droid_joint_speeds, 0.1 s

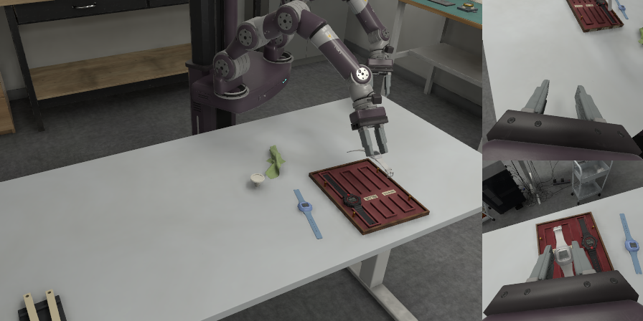R joints 6 37 12 78 -59 28 -99, 649 -339 143, 51 -46 -72, -64 -77 3, 36. L joints 10 19 31 91 -114 -48 -124, 520 119 112, 31 -63 -71, -89 -45 0, 52. Torso joints 560. Base. Camera 890 -1516 869, -42 71 -56, 86 51 1

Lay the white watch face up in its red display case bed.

[-0.13, 0.37, 0.17, -0.39, -0.40, 0.01, 0.64, 0.63, 0.00, -0.01, 0.00, 0.01, 0.00, 0.00, -0.01, 0.45, 0.001, 0.000, 0.000, 0.00]
